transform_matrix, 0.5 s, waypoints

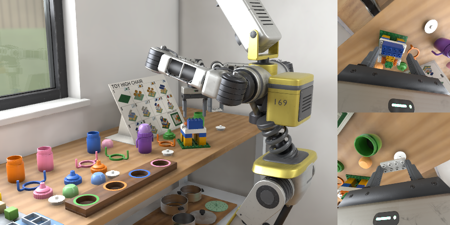R 428 -341 112, 0 0 -100, -37 -93 0, 63. L 367 -54 149, 0 0 -100, 68 73 0, 75. Base. Camera -529 1320 545, 59 -78 -23, -80 -60 0
right matrix: 0.931 -0.366 0.005 0.428 -0.366 -0.931 -0.002 -0.341 0.005 0.000 -1.000 0.112; gripper: 0.063
left matrix: -0.731 0.682 0.000 0.367 0.682 0.731 0.000 -0.054 0.000 0.000 -1.000 0.149; gripper: 0.075
base: 0.000 0.000 0.000

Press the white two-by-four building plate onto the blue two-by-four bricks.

right matrix: 0.813 -0.582 0.001 0.388 -0.582 -0.813 0.000 -0.156 0.001 -0.001 -1.000 0.149; gripper: 0.053
left matrix: -0.731 0.682 -0.002 0.339 0.682 0.731 0.001 0.116 0.002 -0.001 -1.000 0.169
